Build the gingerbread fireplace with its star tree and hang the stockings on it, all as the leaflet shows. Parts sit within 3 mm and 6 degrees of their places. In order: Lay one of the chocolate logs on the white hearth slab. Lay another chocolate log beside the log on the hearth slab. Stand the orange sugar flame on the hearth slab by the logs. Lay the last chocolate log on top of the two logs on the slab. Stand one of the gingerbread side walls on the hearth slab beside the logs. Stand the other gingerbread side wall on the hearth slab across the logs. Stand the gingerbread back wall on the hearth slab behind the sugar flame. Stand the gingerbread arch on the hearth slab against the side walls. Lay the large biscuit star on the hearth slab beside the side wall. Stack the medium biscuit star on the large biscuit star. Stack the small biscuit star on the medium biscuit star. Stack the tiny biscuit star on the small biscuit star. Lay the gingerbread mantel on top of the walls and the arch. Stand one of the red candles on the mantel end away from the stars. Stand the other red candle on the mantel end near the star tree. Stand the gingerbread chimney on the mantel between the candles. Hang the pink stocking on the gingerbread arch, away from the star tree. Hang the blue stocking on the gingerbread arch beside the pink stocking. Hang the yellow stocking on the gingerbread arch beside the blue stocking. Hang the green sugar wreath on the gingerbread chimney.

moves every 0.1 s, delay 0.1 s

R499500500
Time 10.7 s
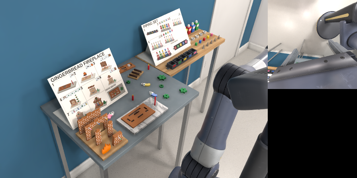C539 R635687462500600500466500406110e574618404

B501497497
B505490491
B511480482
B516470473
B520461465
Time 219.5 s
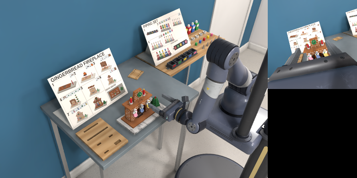C539 R528710489431501573573500569090e583627459

done
